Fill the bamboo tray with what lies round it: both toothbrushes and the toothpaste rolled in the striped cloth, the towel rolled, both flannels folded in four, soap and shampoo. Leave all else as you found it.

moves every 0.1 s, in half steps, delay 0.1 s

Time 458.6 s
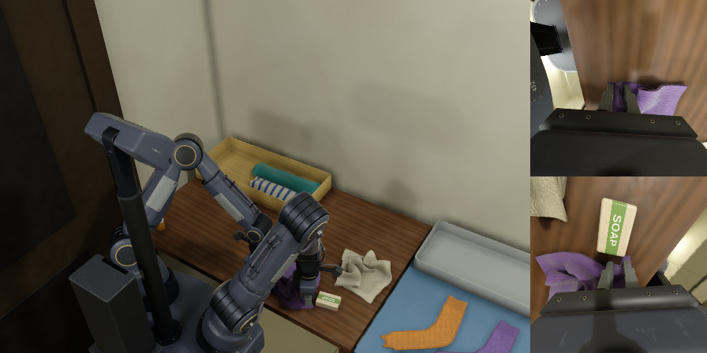C539 R517842522501600501490501400018e512715483 L481842545500600500565500576018e433724564

R497504495498500501491 L496506498500500500491
R498504497498500501495 L496506498501500502495
R498504497497500499495
hold
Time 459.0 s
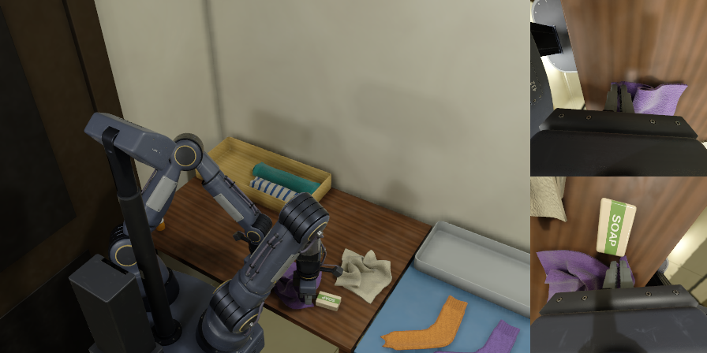C539 R517842522500600501490501400005e512715482 L481842545500600501565499576005e433724564

hold
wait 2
R496498498500504500500 L496500501
R496492498500506500500 L494494502498498501500
R493484500500510500500 L492484503
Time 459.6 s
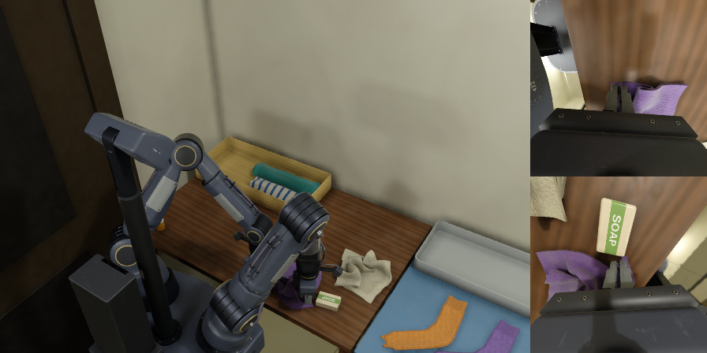C539 R517841522500600500490500401005e512715482 L481842545500600501565500576005e433724564

R491474504500514500490 L492472506499498498500
R490466507500516500500 L488464508499496498500
R490462507500518500500 L487462509500496500500
R490460510500516500500 L488460511500496500500
